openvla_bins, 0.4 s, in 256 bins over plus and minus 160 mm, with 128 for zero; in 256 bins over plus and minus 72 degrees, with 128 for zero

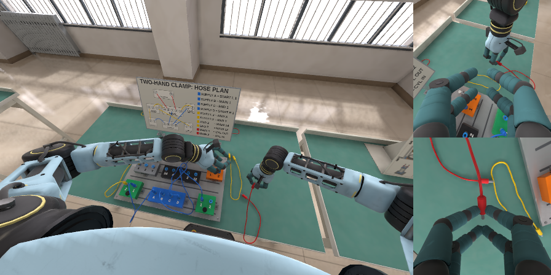R 238 210 663, -3 62 78, -81 -48 34, 5, tips 18 -10 130, 19 11 130, -19 5 130, -19 -5 130. L 66 92 544, 75 27 60, 19 79 -58, 13, tips 18 15 131, 19 -15 131, -19 -15 131, -19 15 131. Base. Camera 767, 0 -59 -81

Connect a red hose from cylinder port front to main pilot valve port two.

162 98 135 118 140 166 0 128 128 128 128 128 128 128 128 128 128 128 128 204 160 162 131 128 110 31 128 128 128 128 128 128 128 128 128 128 128 128 128 128 128
